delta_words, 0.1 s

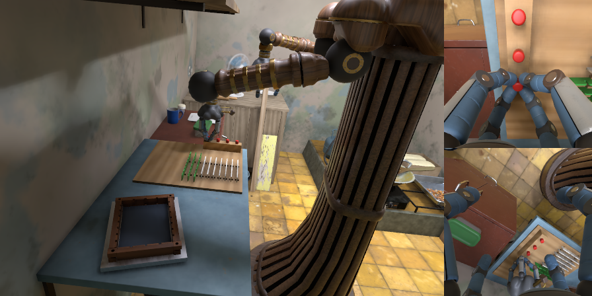R 240 368 1549, 0 100 0, -22 0 -97, 157, tips 0 -89 179, 89 0 179, 0 88 179, -88 0 179. L -19 585 1358, 0 100 0, 66 0 -75, 12, tips 0 16 179, 16 0 179, 0 -16 179, -16 0 179. Base. Camera 665, 4 43 90, 100 -8 0

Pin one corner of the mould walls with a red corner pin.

R right 0 open 1t500500500i500500500m500500500r500500500 L up 26 close 12t500492496i488500493m500512493r512500493 B500500500
